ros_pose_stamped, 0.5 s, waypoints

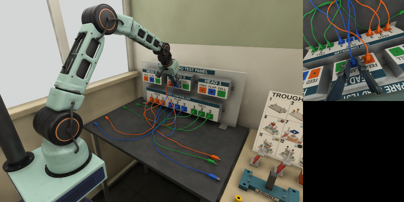R 736 -8 232, 58 0 -81, 1 100 1, 23. Base. Camera -134 -508 570, 71 57 -41, 62 -79 -3
pose: {position: {x: 0.7355, y: -0.0077, z: 0.2322}, orientation: {x: 0.004, y: 0.953, z: 0.004, w: 0.304}}
gripper: {position: 0.0230}
base: {forward: 0.0000, left: 0.0000, turn_left: 0.000}

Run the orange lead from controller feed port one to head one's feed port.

pose: {position: {x: 0.6878, y: -0.0229, z: 0.2655}, orientation: {x: 0.079, y: 0.950, z: -0.021, w: 0.300}}
base: {forward: -0.0001, left: 0.0000, turn_left: 0.000}
